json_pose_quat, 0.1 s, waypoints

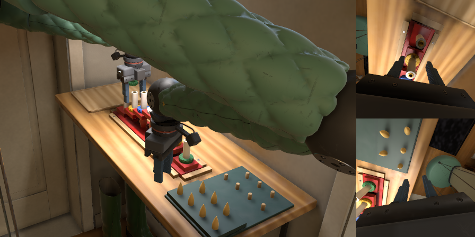R 453 -292 106, -1 0 -100, -97 -23 1, 35. L 736 82 99, -1 -3 -100, 98 -19 0, 56. Base. Camera -169 -800 684, 71 53 -47, 62 -78 5
{"right": {"position": [0.453, -0.292, 0.106], "rotation": [0.001, 0.783, -0.622, -0.004], "gripper": 0.035}, "left": {"position": [0.736, 0.082, 0.099], "rotation": [0.011, 0.773, 0.634, -0.012], "gripper": 0.056}, "base": [0.000, 0.000, 0.000]}

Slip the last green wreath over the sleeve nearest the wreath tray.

{"right": {"position": [0.453, -0.291, 0.106], "rotation": [-0.001, 0.786, -0.619, -0.002]}, "left": {"position": [0.753, 0.114, 0.118], "rotation": [0.040, 0.696, 0.716, -0.035]}}
